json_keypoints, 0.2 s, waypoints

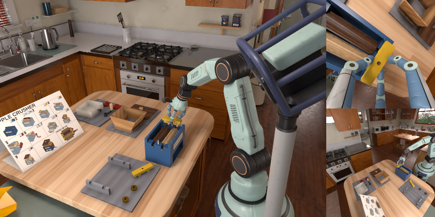R 352 -367 1093, 33 -12 -94, -19 -98 6, 36, tips 0 -26 151, 23 15 149, -21 12 147. Base. Camera 194 823 1845, 15 -85 -50, -99 -17 -1
{"arm": {"points": [312.6, -352.4, 1205.3, 357.1, -339.9, 1091.2, 346.8, -394.3, 1094.7], "thumb": [0.0, -25.8, 150.5], "index": [22.7, 15.4, 149.3], "middle": [-20.8, 12.1, 146.9]}, "base": [0.0, 0.0, 0.000]}

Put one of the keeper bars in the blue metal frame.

{"arm": {"points": [307.6, -350.7, 1197.7, 354.2, -347.7, 1085.3, 347.9, -387.9, 1089.0], "thumb": [0.0, -21.1, 149.0], "index": [22.5, 14.1, 149.1], "middle": [-16.9, 7.2, 145.0]}, "base": [-0.1, 0.0, 0.000]}
